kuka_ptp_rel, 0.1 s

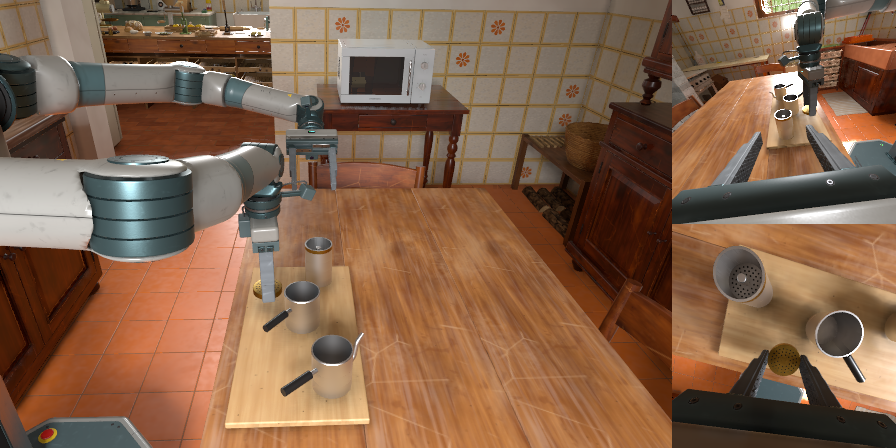R joints 90 9 -103 90 -90 77 -108, 590 45 57, 0 0 -100, 14 -99 0, 56. L joints 77 55 -87 68 -26 71 -93, 683 291 170, 4 -91 -41, -100 -4 0, 80. Torso joints 723. Base. Camera 683 -717 614, 5 88 -48, 100 -4 2

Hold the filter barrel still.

R: PTP_REL {A1 1.53, A2 -0.05, A3 1.06, A4 -0.23, A5 1.54, A6 1.28, A7 -3.96}
R: GRIP(46.5)
L: PTP_REL {A1 -0.46, A2 -0.50, A3 0.02, A4 0.68, A5 -0.20, A6 -1.23, A7 0.15}
